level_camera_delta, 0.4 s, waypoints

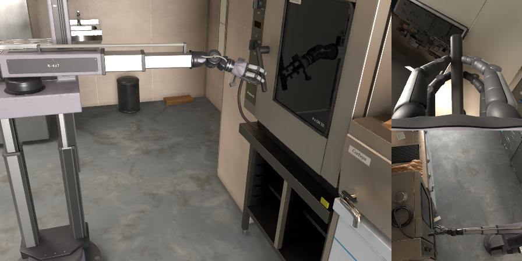R 322 519 1652, 94 33 -3, -16 53 83, 17, tips 19 -17 146, 18 17 146, -18 18 146, -18 -15 146. Camera 1656, 1 43 90, 100 -3 0

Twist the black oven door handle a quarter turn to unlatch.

R507471471466500490485t500528485i500462478m500461478r500536477
